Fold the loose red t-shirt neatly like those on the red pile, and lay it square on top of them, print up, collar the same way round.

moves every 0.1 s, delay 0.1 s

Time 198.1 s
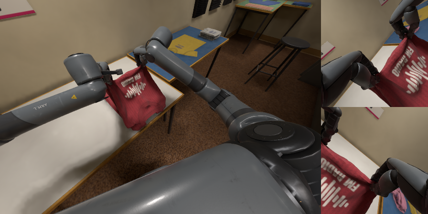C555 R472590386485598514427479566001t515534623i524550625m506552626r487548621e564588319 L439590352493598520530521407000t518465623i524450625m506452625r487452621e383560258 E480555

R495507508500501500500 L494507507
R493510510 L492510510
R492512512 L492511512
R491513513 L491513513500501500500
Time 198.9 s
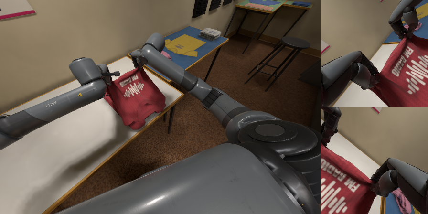C555 R465600396485598513428480567001t515534623i524550625m506552626r487548621e556588321 L431600362494598520529521406000t518465623i524450625m506452625r487452621e384565259 E480555

R489515513501501500500 L488515513
R488515512 L488515512
R488515511 L488516511
R488515511500500500500 L487516511
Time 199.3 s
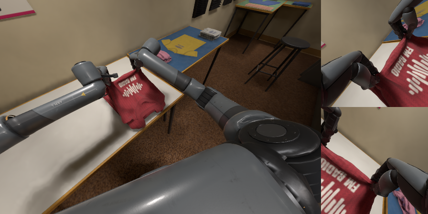C555 R461606401485598514429480567001t515534623i524550625m506552626r487548621e551588322 L427606367494598520528521406000t518465623i524450625m506452625r487452621e385566259 E480555

R487515512 L487515511499500499500
R487516511 L487515511
R488515511500499499500 L487516511e503502504
R488516511 L488517510500499500500
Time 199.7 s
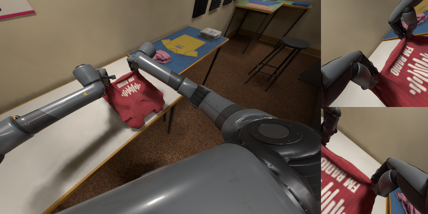C555 R455613406485598514429480567001t515534623i524550625m506552626r487548621e544586322 L421613372495598519528519406000t518465623i524450625m506452625r487452621e387569260 E480555

R488516510 L488516510
R489517509 L489517509
R490517508500500500500 L490517508
R491516507 L491517506500500500500
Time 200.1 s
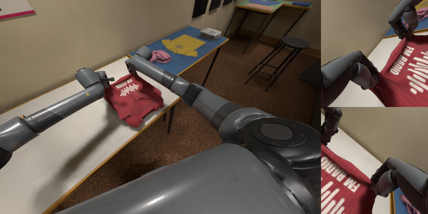C555 R449621411486598513428481567001t515534623i524550625m506552626r487548621e533582323 L416621377495598518529519406000t518465623i524450625m506452625r487452621e389571262 E480555

R492515506 L491516504499499500500
R493513504 L493515503
R494511503 L495513502
R496509502500499500500 L496509501
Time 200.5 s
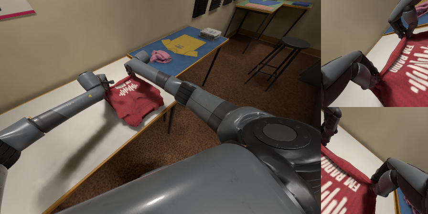C555 R446628413486598513428481567001t515534623i524550625m506552626r487548621e526580322 L412628379495598517530518406000t518465623i524450625m506452625r487452621e391574263 E480555

R498505501 L497505501
R499502500
R500501500
hold
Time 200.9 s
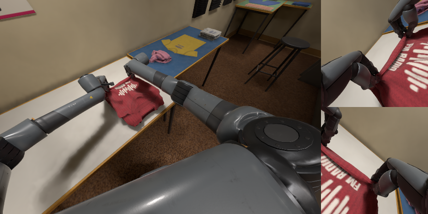C555 R445630413486598512427481566001t515534623i524550625m506552626r487548621e524579322 L411630379495598518530518406000t518465623i524450625m506452625r487452621e391575263 E480555

hold
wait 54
R500500499 L500500499 B501500500
R501500497 L501500497 B503500500
R502501496 L502500495 B505500500
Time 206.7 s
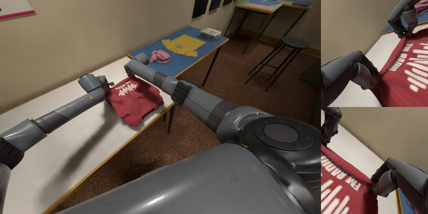C555 R445630413486598513427481566001t515534623i524550625m506552626r487548621e525580322 L412630378495598518530519406000t518465623i524450625m506452625r487452621e391575263 E480555

R502501494 L502501494 B507500500
R503500492 L502501492 B509500500
R504500491 L502500490 B510500500
R504500489 L503500489e494498493 B512500500
